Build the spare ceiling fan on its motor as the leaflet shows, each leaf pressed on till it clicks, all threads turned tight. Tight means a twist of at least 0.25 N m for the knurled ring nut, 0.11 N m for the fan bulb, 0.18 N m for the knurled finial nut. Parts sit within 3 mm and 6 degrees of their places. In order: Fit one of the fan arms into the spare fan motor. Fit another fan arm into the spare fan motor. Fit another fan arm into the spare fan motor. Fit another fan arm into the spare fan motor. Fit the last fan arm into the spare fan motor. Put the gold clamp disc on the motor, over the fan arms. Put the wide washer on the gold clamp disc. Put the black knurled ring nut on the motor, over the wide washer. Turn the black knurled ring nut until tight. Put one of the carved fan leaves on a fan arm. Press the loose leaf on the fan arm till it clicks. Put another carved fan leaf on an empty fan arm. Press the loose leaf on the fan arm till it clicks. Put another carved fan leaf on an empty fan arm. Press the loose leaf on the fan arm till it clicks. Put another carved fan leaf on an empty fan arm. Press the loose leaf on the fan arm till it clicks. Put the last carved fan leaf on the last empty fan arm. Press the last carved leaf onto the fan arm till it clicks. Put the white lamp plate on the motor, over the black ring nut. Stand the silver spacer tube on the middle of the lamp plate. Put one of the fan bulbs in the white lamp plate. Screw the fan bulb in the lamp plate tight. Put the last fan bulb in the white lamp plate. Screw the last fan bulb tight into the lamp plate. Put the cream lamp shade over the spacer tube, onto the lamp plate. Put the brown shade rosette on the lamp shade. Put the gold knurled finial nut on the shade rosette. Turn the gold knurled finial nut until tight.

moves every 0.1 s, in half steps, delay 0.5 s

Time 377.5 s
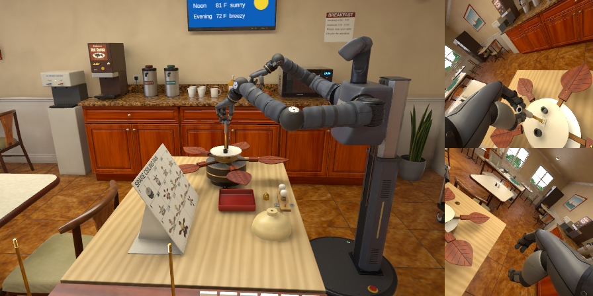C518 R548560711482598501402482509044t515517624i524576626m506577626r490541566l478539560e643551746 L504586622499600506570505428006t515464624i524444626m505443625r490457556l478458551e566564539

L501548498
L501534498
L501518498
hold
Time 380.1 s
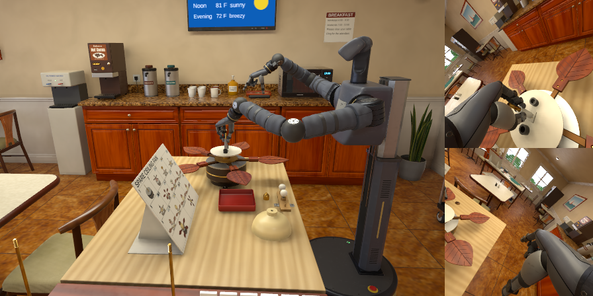C518 R548560711482598501402482509071t515488623i515605624m506543577r490541566l478539560e643551746 L504608622499600505570504428006t515464624i524444626m505443625r490457556l478458551e567575538

R514560397499478497500t500506500i500488500 L500466500t500504500i500495500m500496500
R515560395499476497500t500504500i500495500 L503440495t500511500i500486499m500487500r500501502l500500503
R516560398500478496500t500503500i500497500 L509420475502496501500i500488499m500490500r500502506l500501504
R515558395500478496500e446492482 L516410449502490501500m501493500r500501504l501502506e507456454
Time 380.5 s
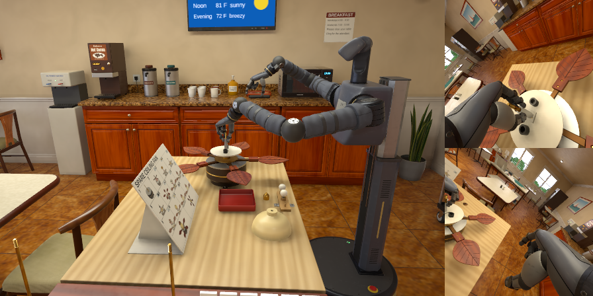C518 R549565703484599500401484502049t515504625i515592625m506544574r490541566l478539560e643551746 L504608622499600505570504428009t515466625i524443626m505442625r490457556l478458551e567575538

R514558392500476496500t500499500e440490477 L522422421501482503500i500498500r500501506l500502503e517462430
R516558393502476496500t500506499i500492499m500500499r500500499l501500499 L527438403503478504500r500501505l500501502
R515560395502478496500t500500499i500499500m501500500r500499500l501500500 L531452394503476504500r500502503l500500502
R513560396499478497500t500508499i500494499m500500499r500500499l500500499 L532458393501476503500r500500502
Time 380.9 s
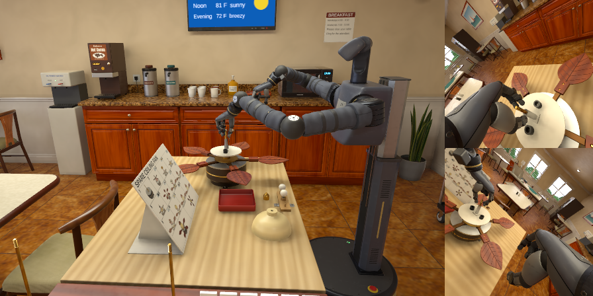C518 R552578680486599498402486486034t515512625i515579625m506544574r490541566l478539560e636551745 L505599621499600505570504429026t515474625i524432626m505432625r490458557l478458552e566572538

R514560397499478497500t500499500i500504500m500500501r500500501l500501500 L533464391501476503500r500500501
R516560398502478496500e416512441 L533466391501478503500e553486417
R515558395502478496500t500497501l500500501e416514432 L534468389501478503500l501501501e557484419
R513558394501478498500e421518426 L533468386501476503500
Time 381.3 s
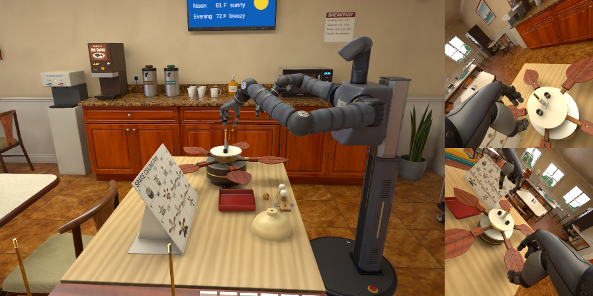C518 R556591657490599497405490469028t515516624i515574625m506544574r490540566l479539559e623550740 L510583603495600506579508439035t514478625i524428625m506428625r490460565l478460557e570565524

R514560397501478498500 L532470388501476503500
R514560397502478496500 L533470391501476503500
R514558397502478496500 L533470391501476503500e572486441
R516558398501476498500 L534470389500476504500
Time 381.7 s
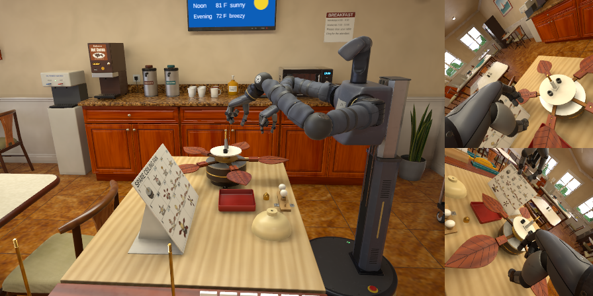C518 R559604635493600497412493454029t515517624i515577625m506544575r490540566l479540559e605553729 L516575580491599506588511454035t514478625i524428625m506428625r490460566l478460559e580562505

R517560396501476498500 L534470389498478504500
R515560395501478498500e463538403 L532474397499478502500
R513558396503478499500e470532403 L525478416499482502500
R513556403503480499500e480536406 L518484441499488502500
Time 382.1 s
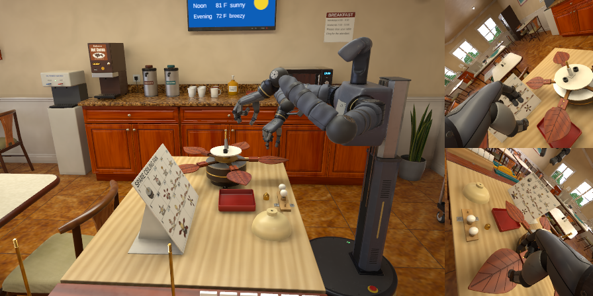C518 R562617612497600497420496440030t515516625i515578625m506544575r490540567l478539560e588558711 L524569555487599505595514471035t514478625i524428625m506428625r490460566l479461559e594561490

R510546422501484498500e489528424 L509490471499494502500
R506532446500488500500e495520445
R502516476
R500504496
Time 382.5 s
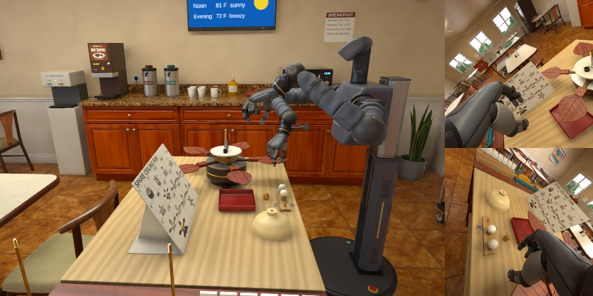C518 R565630589499600499432498427030t515516625i515578625m506544575r490540567l478539560e578566690 L530563532483599503598517488035t514478625i524428625m506428625r490460566l479461559e610559479

hold
hold
R500514500
R499530502
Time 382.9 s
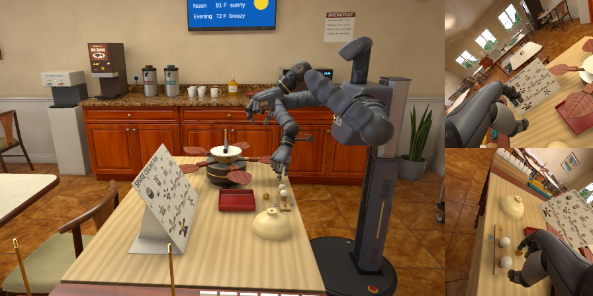C518 R568639573500600500441500419030t515516625i515578625m506544575r490540567l478539560e575572673 L532561526482598502598518491035t514478625i524428625m506428625r490460566l479461559e616559477

R499544502
R499548502
R500542500500498500500
R500530500
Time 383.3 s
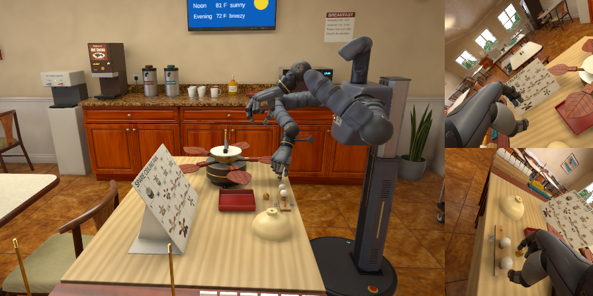C518 R567639573500600500441500419030t515516625i515578625m506544575r490540567l478539560e575573672 L532561527482598502598518491035t514478625i524428625m506428625r490460566l479461559e616559477

R500516500
hold
hold
hold
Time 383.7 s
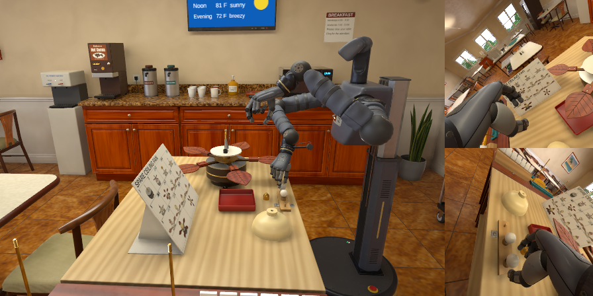C518 R567649574500600500441500419030t515516625i515578625m506544575r490540567l478539560e576579672 L532561527482598502598518491035t514478625i524428625m506428625r490460566l479461559e616559477

hold
Rt500506500i500496501
hold
Rt500506500i500495500
Rt500505500i500494500
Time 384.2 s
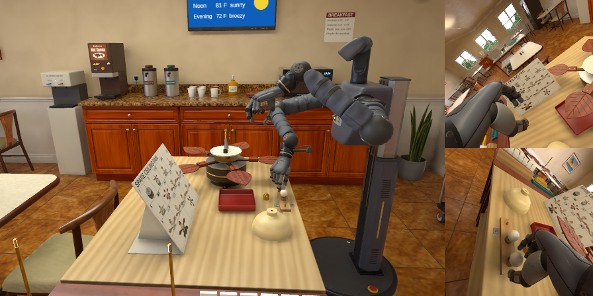C518 R567652574500600500441500419030t515516625i515578625m506544575r490540567l478539560e577582671 L532561527482598502598518491035t514478625i524428625m506428625r490460566l479461559e616559477

Rt500504500i500494500
Rt500505500i500494500
Rt500505500i500494500
Rt500503499i500496499m500500499r500500499l501500499
Rt500507498i500492498m500500497r500500498l501500498
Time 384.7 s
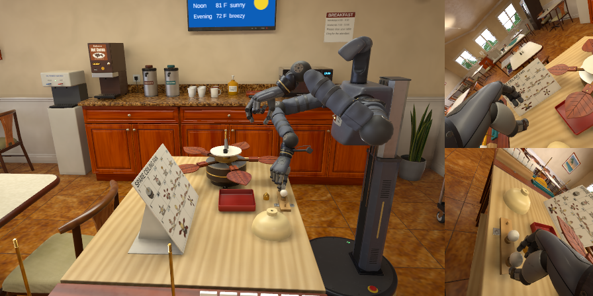C518 R567652574500600500441500419021t515522625i515573626m506544575r490540567l478539560e577582672 L532561527482598502598518491035t514478625i524428625m506428625r490460566l479461559e616559477

Rt501512497i502488497r500500497l501500497
Rt501512497m500500497r500500497
Rt501513497i502487497m500500497r500500497l501500497
Rm500500497r500500497
Rm500500497r500500497l500500498
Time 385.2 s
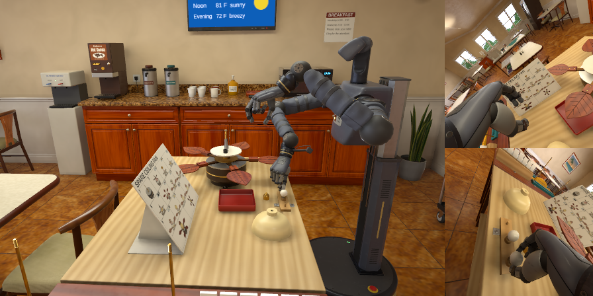C518 R567652574500600500441500419016t515525625i515569626m506544575r490540566l478539560e577582672 L532561527482598502598518491035t514478625i524428625m506428625r490460566l479461559e616559477

Rm500500497r500500497l500500498
R500494500
R500468500m500500497r500501497l500501498e495474502
R500438500e491454504
